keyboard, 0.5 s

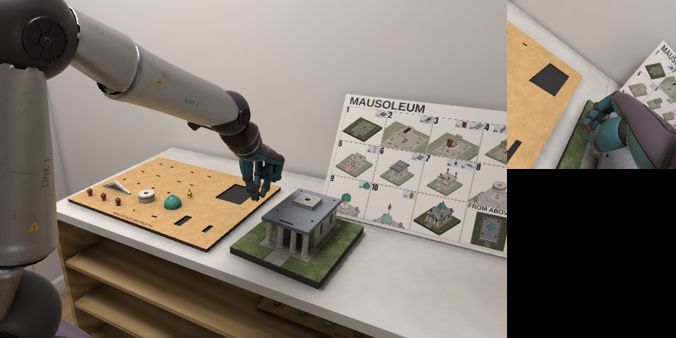R 8 388 773, 1 100 1, 54 -2 84, 4, tips 15 37 124, 24 56 125, 6 56 125, -10 43 56, -22 42 51. Base. Camera 486, 0 40 92, 100 0 0

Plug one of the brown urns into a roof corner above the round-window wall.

> d108 r28 s5 i1 e1 x4
